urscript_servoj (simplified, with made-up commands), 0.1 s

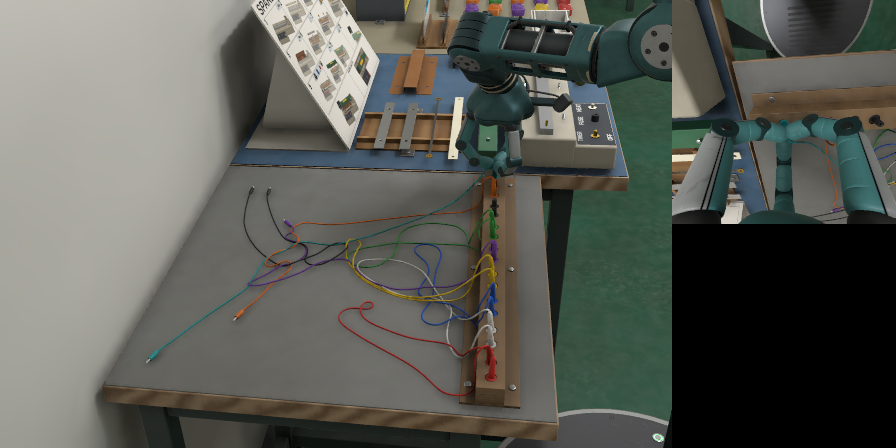R joints 27 -9 95 -40 -91 -82, 254 -168 42, 1 0 -100, 56 83 0, 1, tips 0 -5 135, 9 5 135, -9 5 136. Torso joints 834. Base. Camera 289 978 677, 16 -83 -54, -99 -16 -6
servoj([0.4728, -0.1603, 1.6617, -0.6908, -1.5891, -1.4228])
rq_move(253)
set_thumb([0.000, -0.005, 0.135])
set_index([0.009, 0.005, 0.135])
set_middle([-0.009, 0.005, 0.136])
set_torso([0.834])
set_base([0.000, 0.000, 0.0000])

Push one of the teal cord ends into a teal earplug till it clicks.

servoj([0.4733, -0.1596, 1.6547, -0.6890, -1.5909, -1.4238])
rq_move(255)
set_thumb([0.000, -0.010, 0.133])
set_index([0.008, 0.004, 0.132])
set_middle([-0.008, 0.004, 0.132])
set_base([0.000, 0.000, 0.0005])
